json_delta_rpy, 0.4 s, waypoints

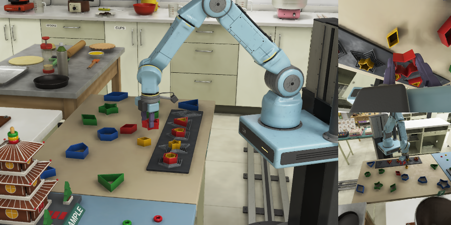R 558 -45 878, 0 1 -100, 33 -95 -1, 39. Base. Camera 919 1495 1527, -25 -90 -36, -96 27 0

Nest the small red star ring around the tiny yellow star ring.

{"arm": {"position": {"x": -43.8, "y": 87.7, "z": -3.3}, "rotation": {"roll": 0.1, "pitch": 0.2, "yaw": -6.5}, "grip": 0.47}, "base": {"forward": 0.0, "left": -0.1, "turn_left": 0.0}}
